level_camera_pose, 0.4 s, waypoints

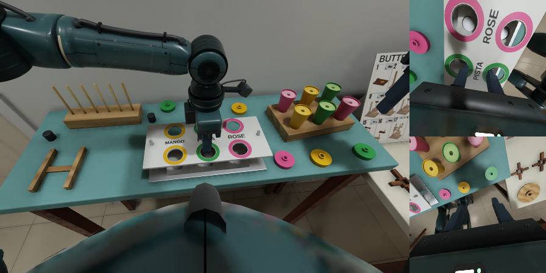R 374 221 259, 0 100 0, 100 0 -5, 62. L 2 355 286, -1 100 0, 12 0 -99, 38. Base. Head 0 50. Camera 418, 0 77 64, 100 0 0
R593555315500600500600500495062 L500589322499600500512500401038 B500500500 E500500

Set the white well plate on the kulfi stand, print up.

L501589322500600501513501401052
